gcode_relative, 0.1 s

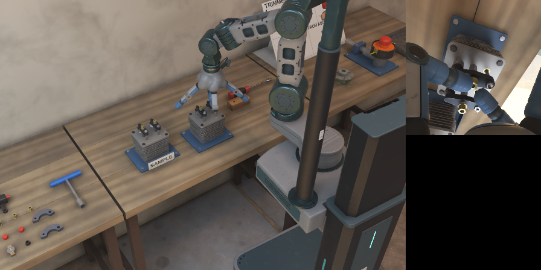R 431 197 954, 0 0 -100, -93 36 0, 10, tips 0 -14 127, 123 0 138, 0 15 127, -123 0 139. Base. Camera -764 876 2018, 66 -35 -66, -49 -87 -2

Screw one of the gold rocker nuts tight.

G91 G1 X0.0 Y0.0 Z0.0 A0.0 B0.0 C10.8 S0.0
